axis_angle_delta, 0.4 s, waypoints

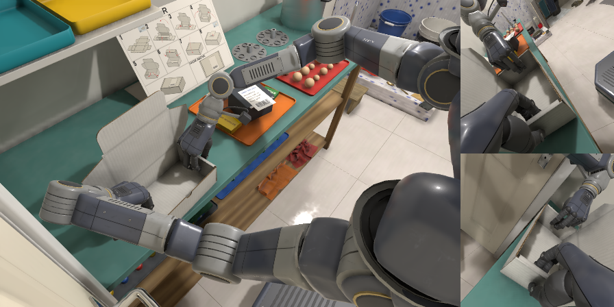R 533 17 864, 1 0 -100, 4 100 0, 7, tips 15 37 123, 23 58 123, 6 59 122, -11 44 55, -22 42 51. L 546 236 862, 1 0 -100, 3 100 0, 4, tips 14 -37 124, 23 -56 124, 4 -56 123, -11 -44 56, -22 -42 51. Base. Camera 162 411 1544, 36 -54 -76, -82 -58 2

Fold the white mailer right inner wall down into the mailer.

right position: -0.1 -0.1 -1.9; rotation: -0.31 0.95 0.02 0.5; gripper: 0.1; thumb: 0.0 0.7 -0.2; index: 0.0 0.1 0.1; middle: 0.0 0.0 0.1; ring: 0.0 0.0 0.1; little: 0.1 0.0 0.1
left position: -0.2 0.0 -0.7; rotation: -0.30 0.94 0.17 0.8; gripper: 0.0; thumb: 0.4 -2.8 -1.2; index: -0.3 1.1 -0.5; middle: 0.1 1.3 -0.7; ring: 0.0 0.1 0.0; little: 0.0 0.0 0.0
base: 0.0 0.0 0.0
